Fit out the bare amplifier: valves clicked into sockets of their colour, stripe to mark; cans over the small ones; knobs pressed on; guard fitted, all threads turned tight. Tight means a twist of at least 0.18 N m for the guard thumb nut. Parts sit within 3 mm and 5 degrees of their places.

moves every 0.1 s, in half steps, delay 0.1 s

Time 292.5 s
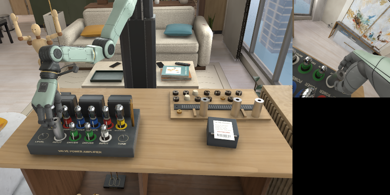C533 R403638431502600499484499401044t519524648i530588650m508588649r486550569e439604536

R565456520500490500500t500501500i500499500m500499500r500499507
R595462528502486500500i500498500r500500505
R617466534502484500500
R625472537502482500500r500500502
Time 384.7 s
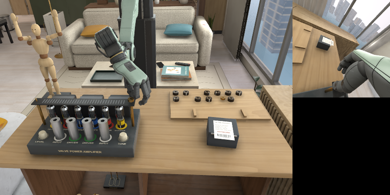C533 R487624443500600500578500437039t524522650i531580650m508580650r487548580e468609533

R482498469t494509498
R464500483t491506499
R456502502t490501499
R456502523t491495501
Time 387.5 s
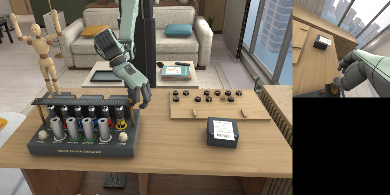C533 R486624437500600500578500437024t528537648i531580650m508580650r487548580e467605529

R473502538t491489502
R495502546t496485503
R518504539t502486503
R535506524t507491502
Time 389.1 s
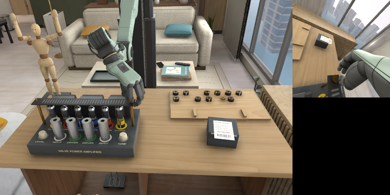C533 R480623442500600498578499437012t512548644i531579650m508580650r487548580e464608532

R492514514t512483505
R499516504t509489503
Rt501500500
R500506502t500502499
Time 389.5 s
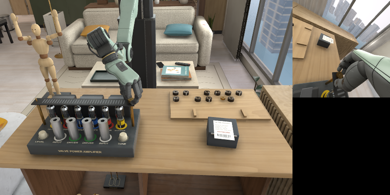C533 R479625445500600499578499437028t521530650i531577650m508578650r487548580e464610534

Rt499504499
R500506500
R500504500t500503499i500502499m500502500
R502500500t500502499i500503499m500503500
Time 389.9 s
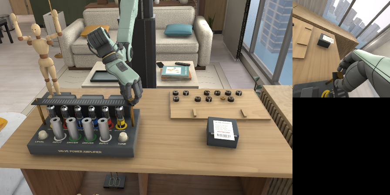C533 R479625445500600500578500437027t520531649i531577650m508578650r487548580e464610534

R502498500i500503500
R502496500
Rt499501500i500499500m500498500
Rt499504500i500495500m500494500
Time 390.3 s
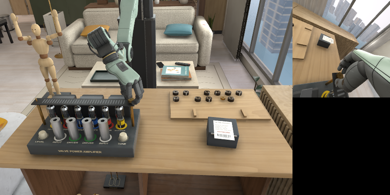C533 R479625445500600500578500437028t520533648i531580650m508580650r487548580e464610534

Rt500508500i500492500m500491500
Rt500500501i500495500m500495500
Rt500498500i500494500m500495500
Rt501508498i499497499m500496498
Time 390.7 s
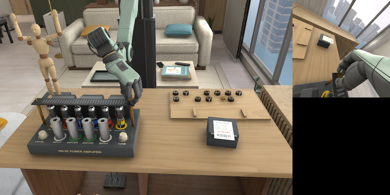C533 R479624445500600500578500437020t519535649i531573650m508574650r487548580e464610534

Rt502523492i498491496m500490495r500500497
Rt503530489i498489495m499488493r500500496
Rm499488494
Rm499487494r500500497
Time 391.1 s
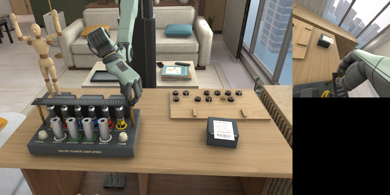C533 R479625445500600500578500437015t520538648i531571649m508573649r487548576e464610534

Rt502526491r500500497
Rt502528490i498488496m500486494r500500497
Rt503532487i498486495m499485493r500501497
R500498500500502500500r500501497
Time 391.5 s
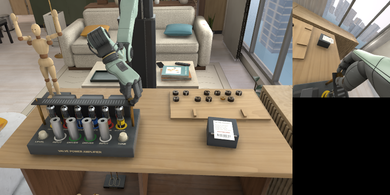C533 R479625445500600500578500437015t520538648i531571649m508573649r487548573e464610534

R500498498500516500500t503534486m499484492r500501497
R500498498500530500500t503537484i496484493m500482491r500501497
R502498500500536500500m500484492
R502498498500538500500r500501498
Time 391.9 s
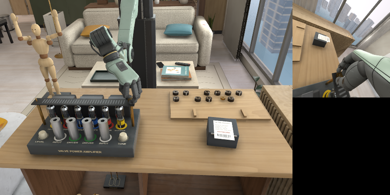C533 R479625445500600500567500426013t519539648i531570649m508571649r487550569e465612536

R500498498500538500500t506537484i497485494r500502499
R500498498498538502500
R499498496498540502500
R497498496500540500500
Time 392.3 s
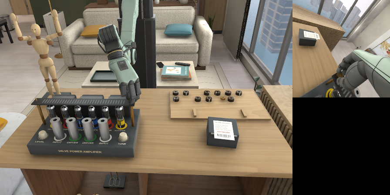C533 R479625445500600500544500410012t515539648i531569648m508572649r487552567e468617539

R498498498500538500500t510537484
R497498496500538500500
R497498496500540500500
R498498498498540500500
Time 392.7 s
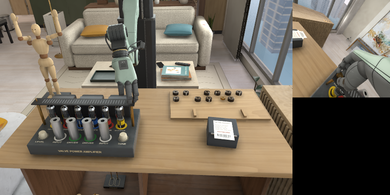C533 R479625445501600501517500401012t515539647i531569648m508572649r487552568e472619542

R498498498498540502500t512537484m499481491
R497498496500540502500
R495498497500540500500
R496498499500540500500t514537484
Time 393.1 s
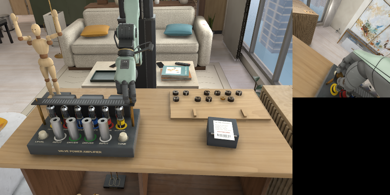C533 R480625445500600500488500401012t514540647i531568648m507573649r487552568e476620543

R496498499500540500500
R496498499500536500500
R496498499500524502500t515536484
hold
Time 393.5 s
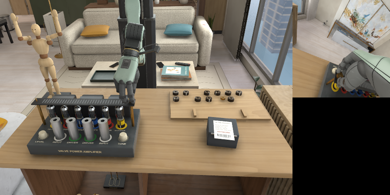C533 R480625445501600500463500407012t513540647i531568648m507573649r487552568e480620543

Rt517536483i496486494
hold
R496498499500504500500
R496498499500516500500
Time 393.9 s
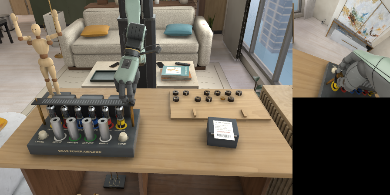C533 R480625445500600500462500408012t514540647i531569648m507573649r487552568e481620543

R494498499498530500500t518536484
R494498499498536500500
R494498499500536500500
R494498499500536500500
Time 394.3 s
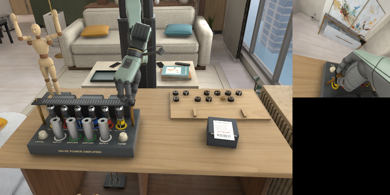C533 R480625445500600500444500417012t515540647i531569648m507573650r487552568e484619542

R494498501500536500500t519537484i496485494m499479490
R494498501500524500500
R494502501
R496512501502504502500t504528487i498488495m501484492
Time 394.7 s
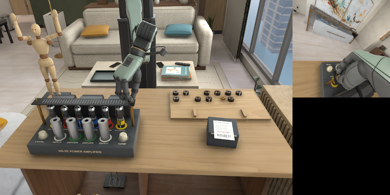C533 R479623445501600499430500428003t520547646i530566648m506570649r487552568e486616539

Rt503527487i498489495m501485492
Rt503525489i498490496
R498512500502498502500t502516493i498496498m501491495r500499502
R498512500502492500500t500499500i500506501m501501499r500497508
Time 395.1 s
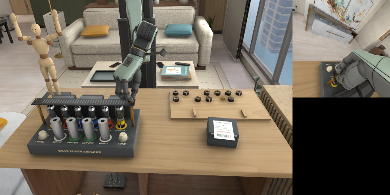C533 R479623445500600499430500429003t520547646i531566648m506571649r487552568e487616539

R498510500502488500500t499487502i501513502m501509500r500499508
R498510500502482502500t499484503i501514503m501510501r500497508
R498510500502466502500t498482503i500512502m501508501r500499505
R498510502502450500500t498482503i500504500
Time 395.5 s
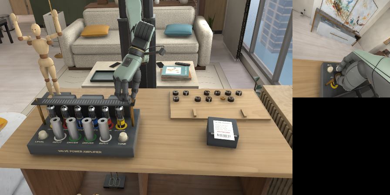C533 R479623445500600500439500421017t521543646i531579650m508580649r487548577e485617540

R499510504502432500500t497481503i500500499m501500500
R498504502500416500500t499493501i500499500m500499500r500500501
R498502500500410500500t500503500i500499500
R498500500500410498500t501507499
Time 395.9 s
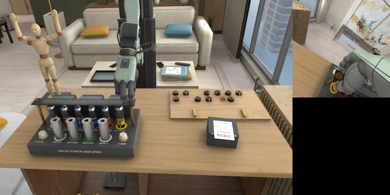C533 R479624445499600501488501401036t519525649i531581650m508580650r487549580e478620543

R500500500500410498500
R500500500500410498500t500503500
R498500500500414498500
R498502500500426498500
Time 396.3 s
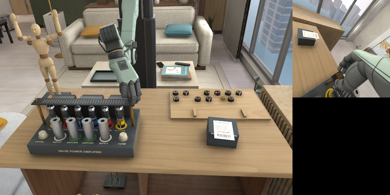C533 R479624445499600500553501415029t519532649i531580650m508580650r487549580e469616539

R498502502500446498500t500501500i500498500m500498500
R500500502500472498500t500505500i500495500m500495500
R500500500t500508500i500492500m500492500
Rt500505500i500496500m500496500
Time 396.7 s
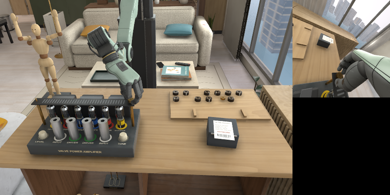C533 R479624445500600500578500437023t519534649i531577650m508577650r487549580e464610534

Rt500499500i500495500m500495500
Rt501510497i499496499m500496498r500500499
Rt502526491i498489496m499490495r500500497
Rt504539484i497483493m499484492r500500496
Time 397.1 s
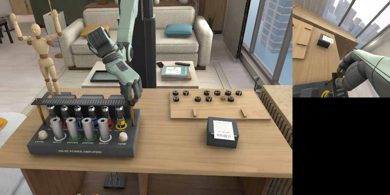C533 R479625445500600500578500437017t519536649i531573650m508572649r487549579e464610534

Rt505540483i497482493m499484492r500500496
Rr500500497
Rr500500497
Rt507538483r500500497
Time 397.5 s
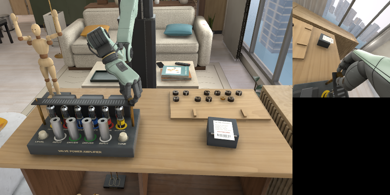C533 R479625445500600500578500437014t518539648i531572649m508572649r487549574e464610534

Rm499483492r500501497
R502498500500504500500r500501497
R502498500500518500500
R502500500500530500500r500501497
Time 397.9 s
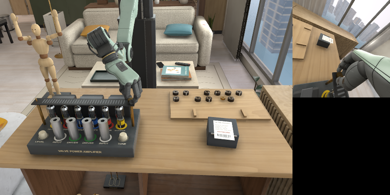C533 R479625445500600500576500435014t518539648i531572650m507572649r487550570e464610534

R502498500500536500500
R502498498500536500500
R502498498500536500500t509538484r500501499
R502498498498536500500
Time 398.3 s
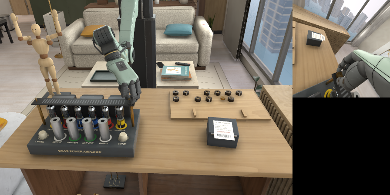C533 R479625445501600501557500418013t516539648i532572649m507571649r487551568e466614538

R502498498498536502500
R502498498500538502500t511537484i496483493
R502498498500538500500
R499498496500536500500
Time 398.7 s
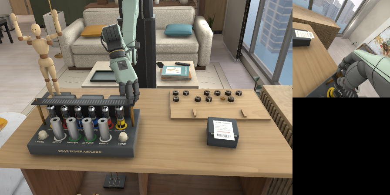C533 R479625446500600500532500405012t514540648i531570649m507572649r487551567e470618541

R497498496500536500500t514537484
R497498496498538502500
R497498496498538502500t517537484m500482491
R495498497500534500500
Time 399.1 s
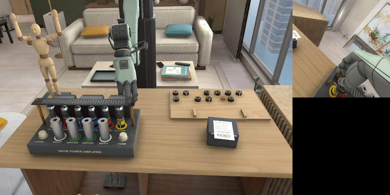C533 R480625445500600500507500400011t511541647i531568648m507573649r487551567e473620543

R495498497500520500500t521537484m499480490
hold
hold
R493498497498500500500t516524492i497491497m501486494
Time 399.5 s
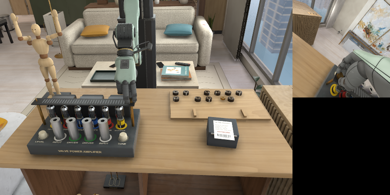C533 R480625445500600500497500400010t510541647i531568648m506574650r487551567e476620543

R493498497498496500500t504506499i499498499m501497499
R493498497500492500500t500499500i500500499m501500500
R493496497500488500500i500500499m500500499
R493494497500486500500t500500499i500501500m500500499
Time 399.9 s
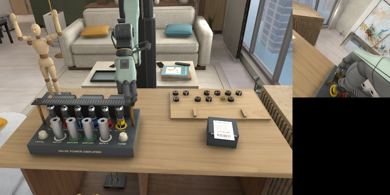C533 R480624445500600500503500400014t509539647i532569648m507575650r487551567e475620543

R494494499500488500500t500500499m500501499
Rt500497499i500503500m499504500
R498500500500498500500t504492501i500509500m500507500r500498504
Rt507493502i500511501m501506501r500497507
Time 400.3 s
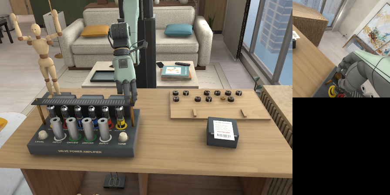C533 R479623445500600500510500400019t510537646i532572649m507577649r487551568e473619542

Rt507496502i499508501m501502501r500498509
Rt505499501i499502501r500499507
Rr500500505
Rt502500500
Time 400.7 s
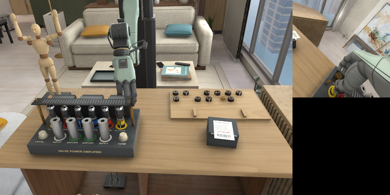C533 R479624445500600500510500401031t518531648i531581650m508581650r487548578e473619542

R502500502
hold
hold
hold
R509484506m501499500
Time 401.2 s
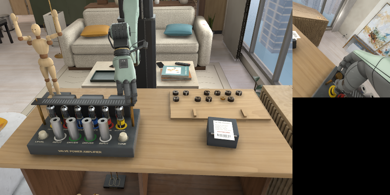C533 R479624445500600500510500401030t519531648i531581650m508581650r487548579e473619542

R525472513500502500500t501507499i499497499m500496499r500500499
R555476530500504500500t500501500i500499500m500499500r500500501
R583490549500508502500t501504499i499497500m500498499r499500500
R599504560502510502500t500498500i500501500m500501500r500500501
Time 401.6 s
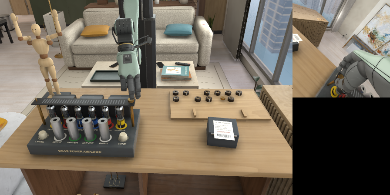C533 R485620449500600500509500400025t520535648i531579649m508578650r487548579e477619542

R606514563502510500500t500498501i500501500
R606520565504508499500
R607522567504508501500
R606522565502510502500m500501500
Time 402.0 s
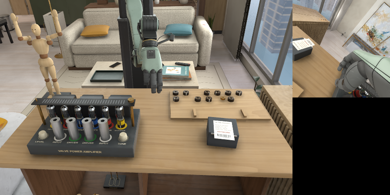C533 R508622462500600501501501400028t519533649i531580650m508579650r487548580e489625551

R606524565502510500500
R606528565504508499500
R606530563504508501500
R606534561502508502500
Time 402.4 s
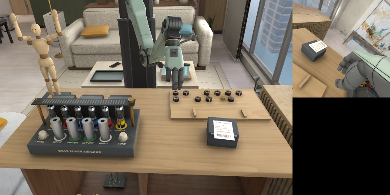C533 R532627477499600502494502400028t519532649i531580650m508580650r487548580e501629561

R604536561500508500500
R604538561500506500500
R603542559502504500500
R603546557500504498500
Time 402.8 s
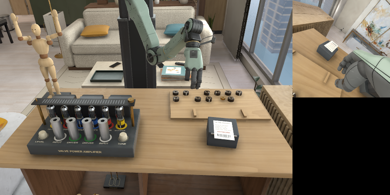C533 R555635490498600503487503401028t519532649i531580650m508580650r487548580e511630570

R602550555500504498500
R600554554498502498500
R598556552
R595560551497500496500
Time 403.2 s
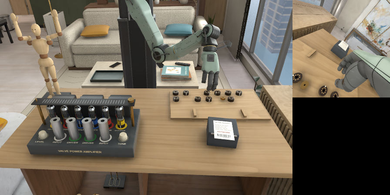C533 R578646502498600502485502401028t519532649i531580650m508580650r487548580e518629577

R586564544
R559562531
R534550518500500498500
R513528506
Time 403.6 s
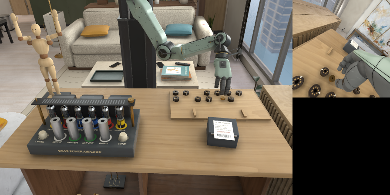C533 R596660512499600501484501401028t519532649i531580650m508580650r487548580e525628582

hold
R498498498500500498500
hold
hold
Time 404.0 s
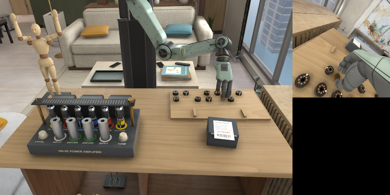C533 R597664512500600500484500401028t519532649i531580650m508580650r487548580e525628583

hold
hold
R498500498
hold
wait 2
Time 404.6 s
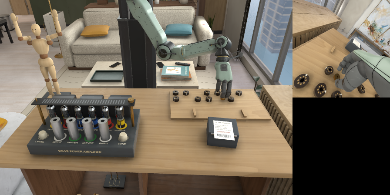C533 R597664512500600500484500401028t519532649i531580650m508580650r487548580e525628583

R500510500
R500518500
R500522500
R500520500t500503500i500499500m500499500
